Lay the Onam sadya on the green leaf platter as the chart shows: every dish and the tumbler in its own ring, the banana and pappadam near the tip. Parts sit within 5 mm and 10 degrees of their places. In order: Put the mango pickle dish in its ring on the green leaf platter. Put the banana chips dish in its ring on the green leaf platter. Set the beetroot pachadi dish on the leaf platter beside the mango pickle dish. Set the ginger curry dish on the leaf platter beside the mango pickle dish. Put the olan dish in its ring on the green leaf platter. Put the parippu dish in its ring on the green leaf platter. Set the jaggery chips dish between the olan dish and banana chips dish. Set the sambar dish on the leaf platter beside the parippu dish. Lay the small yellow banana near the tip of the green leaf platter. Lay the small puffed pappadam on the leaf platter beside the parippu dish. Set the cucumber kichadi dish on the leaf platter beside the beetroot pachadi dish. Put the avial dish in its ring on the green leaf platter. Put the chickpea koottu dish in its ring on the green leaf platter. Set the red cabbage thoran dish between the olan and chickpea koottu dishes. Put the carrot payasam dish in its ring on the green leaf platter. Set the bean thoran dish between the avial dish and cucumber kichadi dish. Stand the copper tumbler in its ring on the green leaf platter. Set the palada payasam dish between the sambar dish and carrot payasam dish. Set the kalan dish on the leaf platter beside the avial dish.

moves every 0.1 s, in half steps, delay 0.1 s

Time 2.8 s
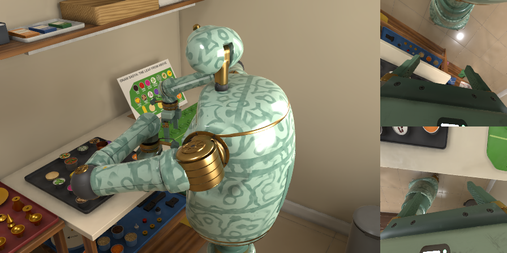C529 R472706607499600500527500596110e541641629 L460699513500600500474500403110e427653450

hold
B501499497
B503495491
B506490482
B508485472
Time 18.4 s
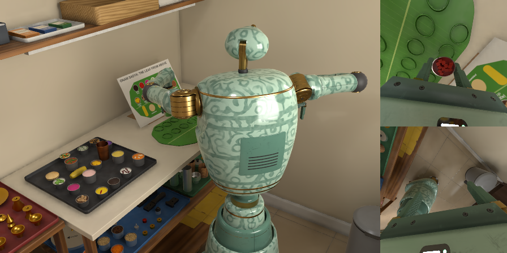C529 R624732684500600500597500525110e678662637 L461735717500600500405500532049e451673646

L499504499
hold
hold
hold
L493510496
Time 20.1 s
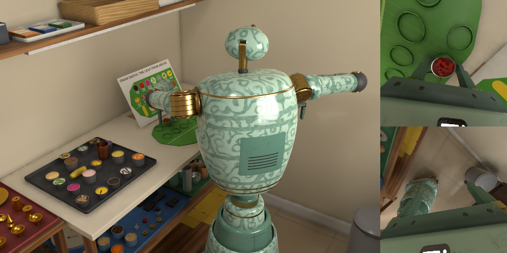C529 R624732684500600500597500525110e678662637 L458748715500600500405500533063e453679645

hold
hold
hold
L500498497
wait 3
L501486499
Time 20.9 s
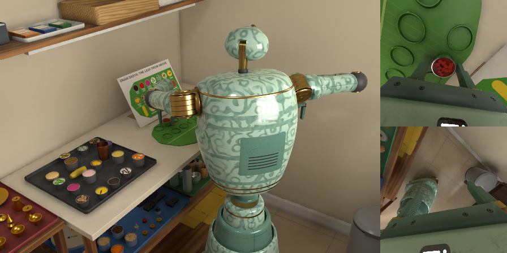C529 R624732683500600500597500525110e678662637 L458748715500600500405500533063e453679644

L501470499
L499448499
L497434497e476462497
L493428490
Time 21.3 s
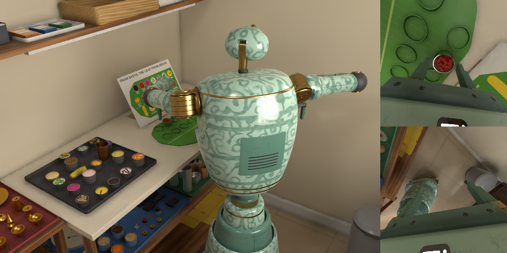C529 R624732683500600500597500525110e678662637 L458740715500600500405500533063e448674644

L484432479
L472448463
L458466445
L446484428
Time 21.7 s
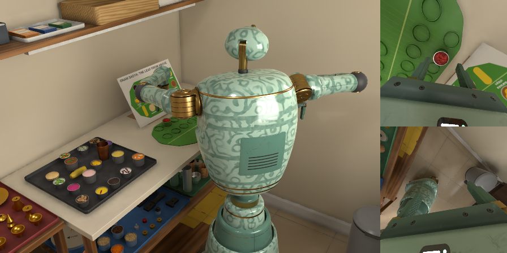C529 R624732684500600500597500525110e678662637 L453727709500600500405500533063e437669637

L440496417499498499500
L439500413
L434500412
L436500413
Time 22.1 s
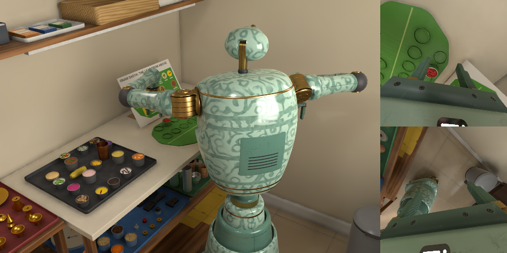C529 R624732683500600500597500525110e678662637 L440726691500600501405500532063e422668619

L436500410
L437500412
L434502412
L436500413
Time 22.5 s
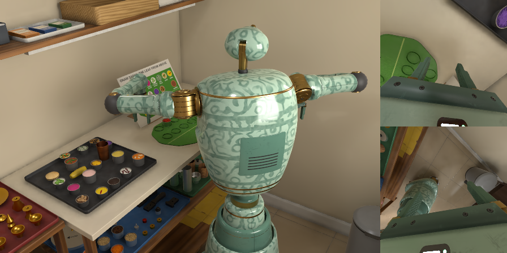C529 R624732683500600500597500525110e678662637 L426726672500600501405500532063e413666599

L436500413
L436500413
L436500413
L434500412499498499500
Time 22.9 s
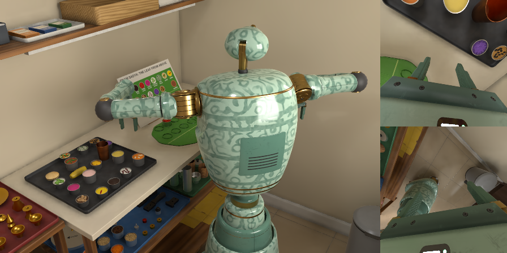C529 R624732683500600500597500525110e678662637 L410726651500600500405500532063e410662579

L436500413
L437498415
L437498415
L439500416
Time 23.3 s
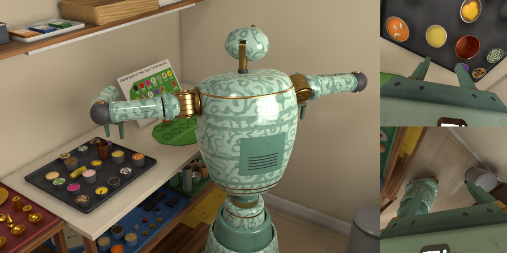C529 R624732683500600500597500525110e678662637 L398726634500600500405500531063e412657563

L442500419
L446504428
L457510441
L470524459
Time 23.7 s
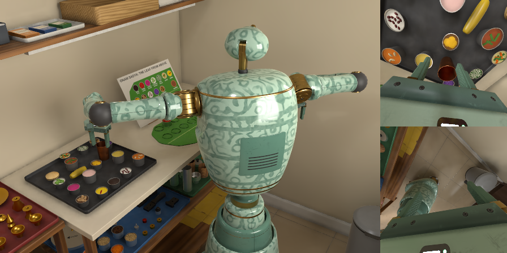C529 R624732683500600500597500525110e678662637 L386727617500600500405500531063e414653553

L481536471e503506491
L491534486
L496524496
L500512497
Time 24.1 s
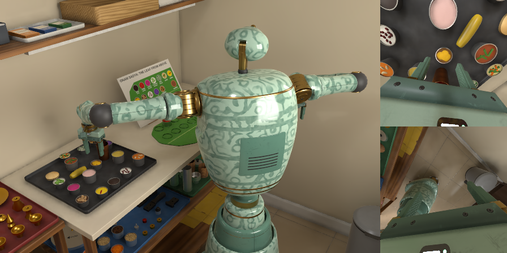C529 R624732683500600500597500525110e678662637 L382734612500600500405500531063e414654553

hold
hold
L500500500
hold
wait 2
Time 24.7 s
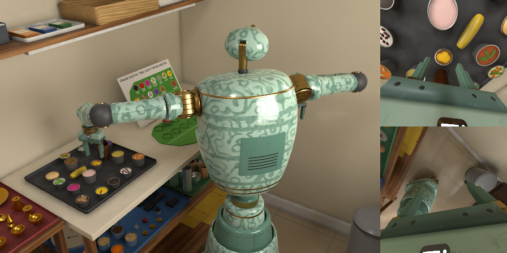C529 R624732683500600500597500525110e678662637 L382735612500600500405500531063e414654553

hold
hold
L500500500
hold
L500500500
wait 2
L500512500
L500528497
L500542497
L501550499
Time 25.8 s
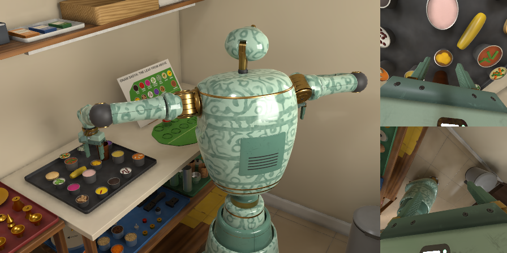C529 R624732683500600500597500525110e678662637 L382739612500600500405500531063e414655555

L500542497
L500528497
L501514499
L500506500
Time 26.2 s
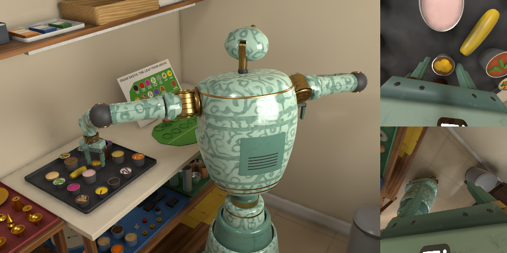C529 R624732683500600500597500525110e678662637 L382747612500600500405500531063e413657557

L500502500
hold
L501500499500498500481
hold
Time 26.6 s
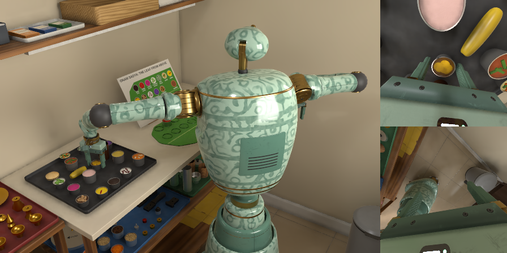C529 R624732683500600500597500525110e678662637 L382748612500600500405500530050e413657558

L500500500500500500500
hold
L500498500500500500493
hold
L500500500500500500504
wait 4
L500486500500500500490
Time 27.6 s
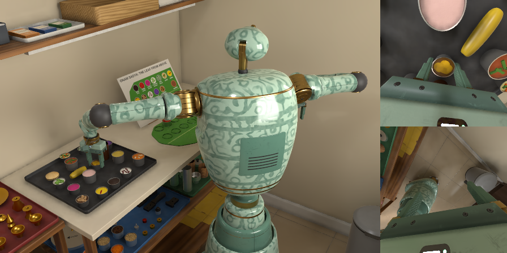C529 R624732683500600500597500525110e678662637 L382748612500600500405500530049e413657558

L500468500
L500448500
L500432500
L500422500
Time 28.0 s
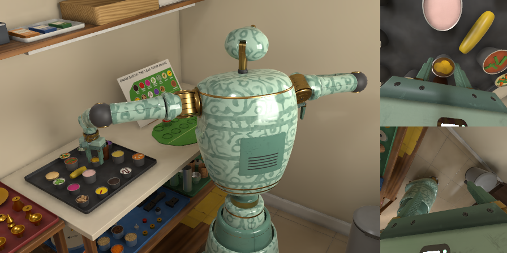C529 R624732683500600500597500525110e678662637 L382740612500600500405500530049e414654554

L504424504
L515440514
L526458525
L545476539
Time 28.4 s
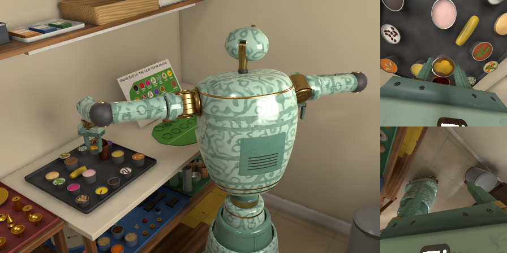C529 R624732683500600500597500525110e678662637 L384725614500600500405500530049e415652551

L561492554
L573498565
L579500568
L582500571
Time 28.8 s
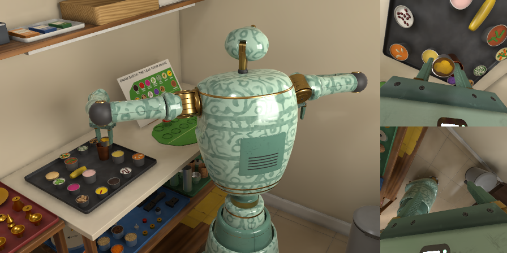C529 R624732683500600500597500525110e678662637 L398723626500600500405500530049e413655559

L582500571
L582498571501502501500
L579498571e491520571
L579498571e496520575
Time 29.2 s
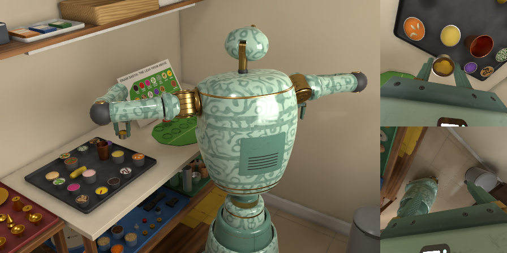C529 R624732683500600500597500525110e678662637 L418723644499600500405500531049e410661573

L579498571e502524583
L583502569e506520585
L582500571e513518591
L579498571
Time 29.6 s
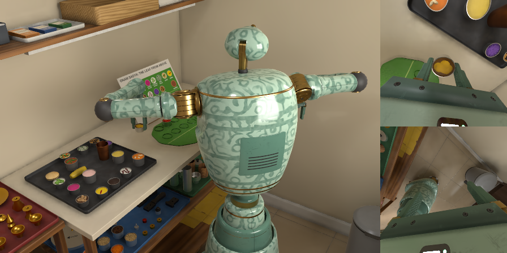C529 R624732683500600500597500525110e678662637 L434723658499600500405499531049e412665593

L580498569
L577498566
L572500561
L559508552
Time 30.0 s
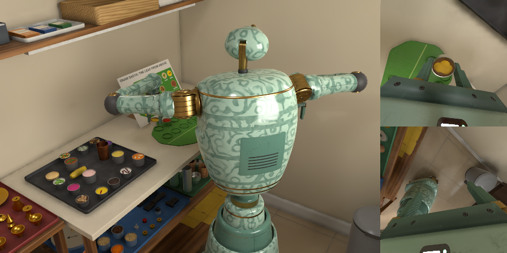C529 R624732683500600500597500525110e678662637 L451723673500600499405500531049e419668612

L544522538
L531536523
L516544512
L504540504
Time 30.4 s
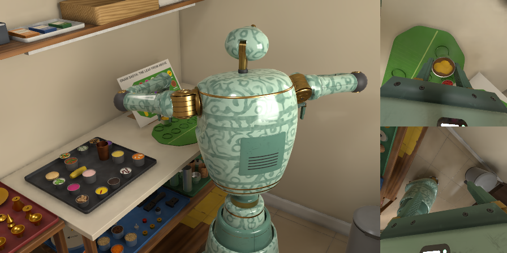C529 R624732684500600500597500525110e678662637 L460731681500600499405500531049e424672620

L500528500
L500514497501502499500
hold
hold
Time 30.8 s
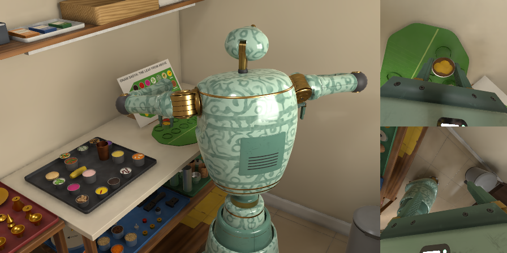C529 R624732683500600500597500525110e678662637 L460734681500600500405500532049e424674619

hold
hold
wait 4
L501512499
L501526499
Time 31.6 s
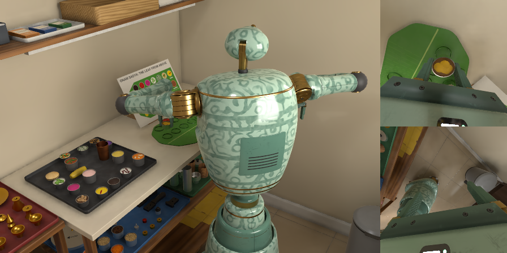C529 R624732683500600500597500525110e678662637 L460736681500600500405500532049e424675619

L501542499
L501550499
L501544499
L500530500
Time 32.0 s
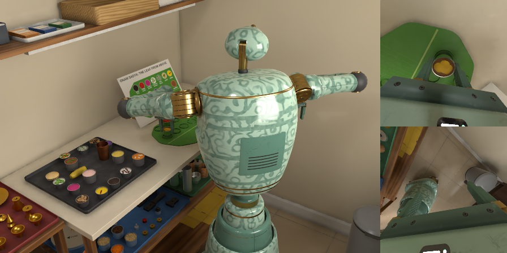C529 R624732683500600500597500525110e678662637 L460746681500600500405500532049e426680619

L500514500
L501506499500500500514
hold
hold
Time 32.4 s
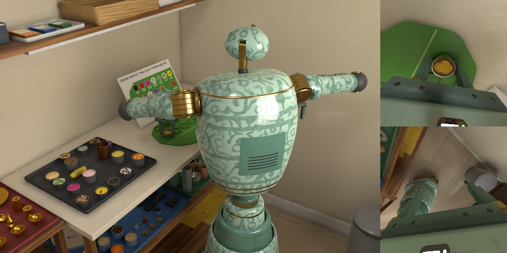C529 R624732683500600500597500525110e678662637 L460748681500600500405500532063e426681619

hold
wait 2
L499486499
L499470499
L495452493
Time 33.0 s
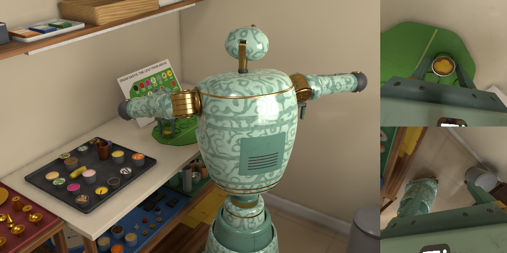C529 R624732683500600500597500525110e678662637 L460744681500600500405500532063e425680619

L488440486501498501500
L476442473503498500500
L464458456501498499500
L450478437501498499500
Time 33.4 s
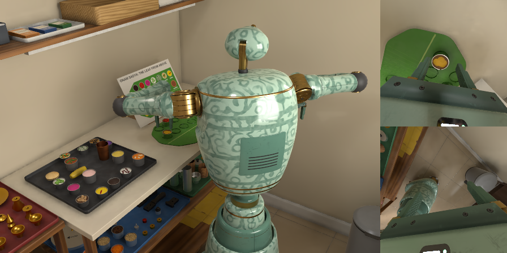C529 R624732683500600500597500525110e678662637 L456733675500600502405500530063e419673612

L438490423503496500500
L435498417504496498500
L432500415503496497500
L430500413503496497500
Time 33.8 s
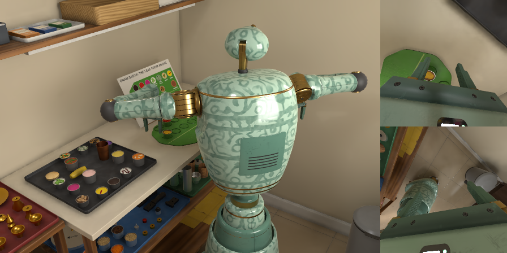C529 R624732683500600500597500525110e678662637 L441732658501600505404500528063e412669590

L432498415504496498500
L432500415503496500500
L432500415501496499500
L432498415503496497500
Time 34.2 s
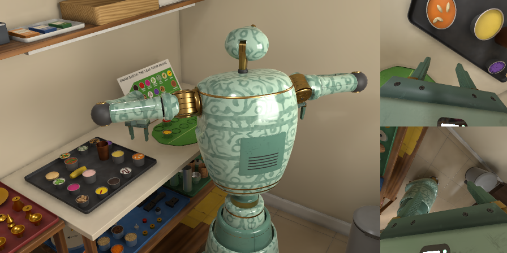C529 R624732683500600500597500525110e678662637 L426732639502600508403500525063e411659566

L432498415504496498500
L432500415503496500500
L432500415503496500500e530464427
L432498415504496498500e533472432
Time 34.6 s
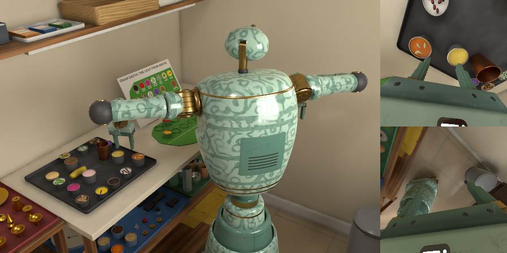C529 R624732683500600500597500525110e678662637 L411732620502599511402500522063e417649548

L432498415504496498500e532478442
L432500415504496498500
L430500416504496498500
L432498418503496500500
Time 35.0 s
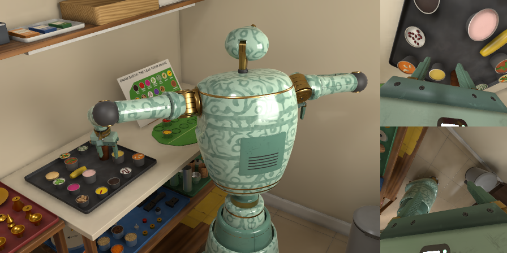C529 R624732683500600500597500525110e678662637 L396732601503599515402500519063e423644536

L432498418503496500500
L430498416504498501500e520512470
L432498415504496501500
L436500422503496500500
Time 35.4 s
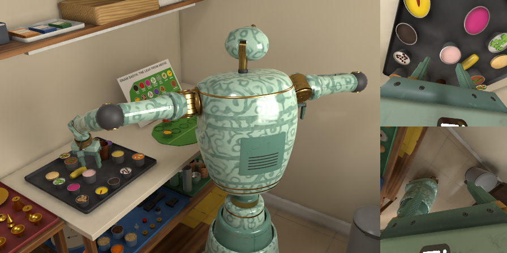C529 R624732683500600500597500525110e678662637 L381732582503598519401500516063e428646530

L441500429503496500500
L451500441503498500500
L461502453
L473508467501498501500
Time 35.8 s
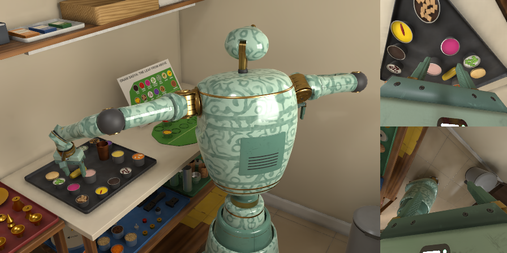C529 R624732683500600500597500525110e678662637 L370732569503598521401500515063e427649530

L484510479
L493506490
hold
L500500500
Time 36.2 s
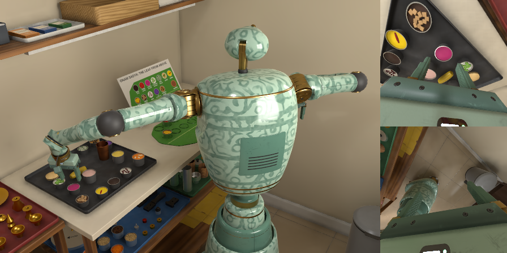C529 R624732683500600500597500525110e678662637 L368734566503598521401500514063e427651530

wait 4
L499500501
hold
hold
hold
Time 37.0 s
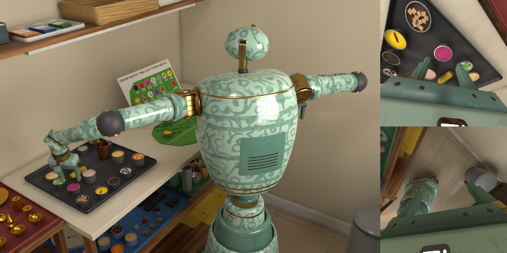C529 R624732683500600500597500525110e678662637 L367734566503598521401500514063e427651530

L501512501
L503530503
L504544501
L504552501
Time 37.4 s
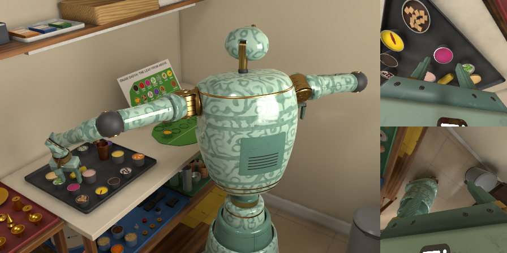C529 R624732683500600500597500525110e678662637 L368740567503598521401500514063e426653532

L501544501
L501530499
L501516499
hold
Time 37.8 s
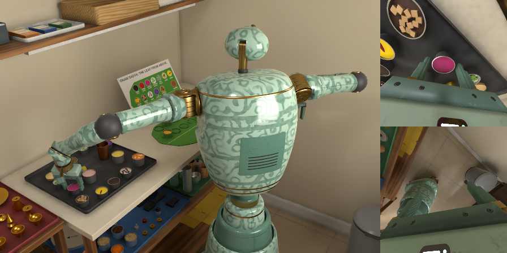C529 R624732683500600500597500525110e678662637 L368747567503598521401500514063e424656534

L500502500
L500500500500500500481
hold
hold
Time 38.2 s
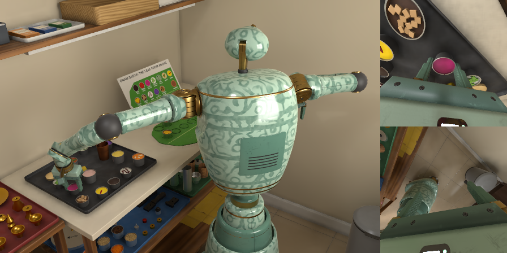C529 R624732683500600500597500525110e678662637 L368748567503598521401500514049e424656534

hold
L501500499500500500492
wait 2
L500486500499500499490
L500470500
L503450503
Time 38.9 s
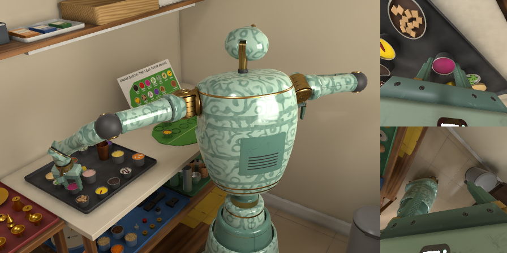C529 R624732683500600500597500525110e678662637 L368743567503598521401500514049e425654533

L506436508
L518438519
L530450536e516478482
L543468554
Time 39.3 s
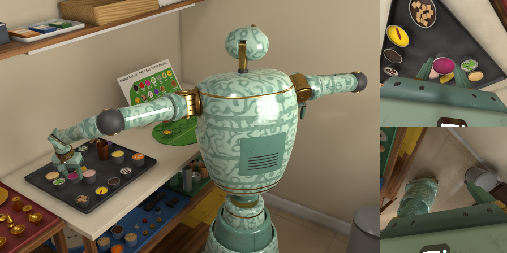C529 R624732683500600500597500525110e678662637 L372732571503598520401500514049e428648529

L555484567
L564494578
L567498584
L567500587
